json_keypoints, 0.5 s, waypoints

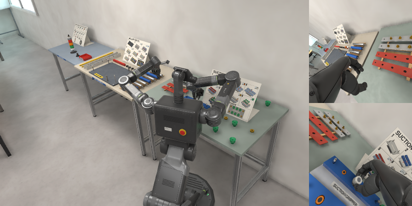R 432 6 948, 0 0 -100, 97 -24 0, 19, tips 16 27 125, 25 62 126, 6 61 125, -10 43 56, -22 42 51. L 539 385 1044, 0 -1 -100, -87 -50 0, 33, tips 15 -23 124, 23 -71 125, 6 -71 125, -10 -40 66, -22 -39 60. Base. Camera -1194 -499 2066, 73 40 -55, 42 -90 -11
{"right": {"points": [432.0, 6.6, 1067.9, 413.4, 10.6, 947.9, 451.2, 1.5, 948.0], "thumb": [15.6, 27.4, 124.7], "index": [24.7, 61.8, 126.1], "middle": [6.2, 60.9, 125.5], "ring": [-9.9, 43.0, 55.9], "little": [-22.1, 41.7, 51.3]}, "left": {"points": [538.8, 386.1, 1163.5, 516.0, 371.6, 1043.6, 562.2, 398.3, 1043.5], "thumb": [15.0, -22.5, 124.4], "index": [23.2, -71.3, 125.5], "middle": [6.4, -70.6, 125.4], "ring": [-10.0, -40.1, 65.9], "little": [-21.5, -38.9, 59.5]}, "base": [0.0, 0.0, 0.000]}

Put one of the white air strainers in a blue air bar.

{"right": {"points": [427.2, 4.2, 1069.1, 415.8, 6.4, 949.0, 439.1, 0.8, 949.1], "thumb": [17.6, 37.5, 122.6], "index": [23.1, 54.0, 123.8], "middle": [6.0, 58.2, 124.2], "ring": [-9.9, 43.2, 55.6], "little": [-21.6, 41.3, 52.3]}, "left": {"points": [538.9, 385.7, 1163.6, 516.0, 371.4, 1043.6, 562.4, 398.2, 1043.6], "thumb": [15.1, -21.7, 124.4], "middle": [6.4, -70.7, 125.4], "ring": [-10.0, -40.0, 65.9], "little": [-21.3, -38.9, 59.6]}, "base": [-0.2, 0.0, 0.000]}
